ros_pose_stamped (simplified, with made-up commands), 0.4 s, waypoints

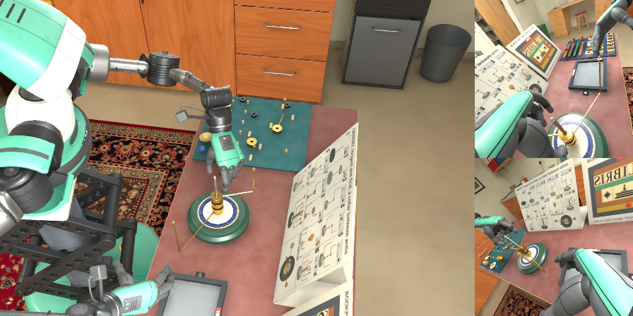R 296 -336 923, -9 88 -48, 96 -5 -27, 96, tips 15 -12 123, 21 106 124, 4 106 125, -13 107 122, -28 104 102. L 472 -93 918, -23 -11 -97, -42 91 0, 40, tips 15 -9 118, 15 -85 121, 6 -43 74, -10 -40 66, -22 -39 60. Base. Camera 493 -870 1869, 3 67 -74, 100 -7 -2
right_pose: {position: {x: 0.2958, y: -0.3364, z: 0.9233}, orientation: {x: -0.669, y: -0.539, z: -0.281, w: 0.428}}
right_gripper: {position: 0.0960}
right_thumb: {thumb_x: 0.0150, thumb_y: -0.0121, thumb_z: 0.1231}
right_index: {index_x: 0.0211, index_y: 0.1057, index_z: 0.1242}
right_middle: {middle_x: 0.0040, middle_y: 0.1063, middle_z: 0.1253}
right_ring: {ring_x: -0.0125, ring_y: 0.1067, ring_z: 0.1216}
right_little: {little_x: -0.0281, little_y: 0.1044, little_z: 0.1022}
left_pose: {position: {x: 0.4718, y: -0.0933, z: 0.9181}, orientation: {x: 0.213, y: -0.969, z: 0.028, w: 0.124}}
left_gripper: {position: 0.0405}
left_thumb: {thumb_x: 0.0152, thumb_y: -0.0089, thumb_z: 0.1176}
left_index: {index_x: 0.0154, index_y: -0.0852, index_z: 0.1211}
left_middle: {middle_x: 0.0065, middle_y: -0.0435, middle_z: 0.0743}
left_ring: {ring_x: -0.0098, ring_y: -0.0400, ring_z: 0.0662}
left_little: {little_x: -0.0215, little_y: -0.0390, little_z: 0.0599}
base: {forward: 0.0000, left: 0.0000, turn_left: 0.000}

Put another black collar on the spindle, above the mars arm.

right_pose: {position: {x: 0.2958, y: -0.3362, z: 0.9235}, orientation: {x: -0.669, y: -0.539, z: -0.281, w: 0.428}}
right_thumb: {thumb_x: 0.0149, thumb_y: -0.0120, thumb_z: 0.1231}
right_index: {index_x: 0.0211, index_y: 0.1056, index_z: 0.1243}
right_ring: {ring_x: -0.0126, ring_y: 0.1067, ring_z: 0.1216}
left_pose: {position: {x: 0.4874, y: -0.0418, z: 0.9693}, orientation: {x: 0.288, y: -0.950, z: 0.036, w: 0.118}}
left_gripper: {position: 0.0251}
left_thumb: {thumb_x: 0.0163, thumb_y: -0.0195, thumb_z: 0.1064}
left_index: {index_x: 0.0164, index_y: -0.0747, index_z: 0.1077}
left_middle: {middle_x: 0.0065, middle_y: -0.0435, middle_z: 0.0744}
left_ring: {ring_x: -0.0099, ring_y: -0.0402, ring_z: 0.0657}
left_little: {little_x: -0.0213, little_y: -0.0390, little_z: 0.0600}
base: {forward: 0.0000, left: 0.0001, turn_left: 0.000}
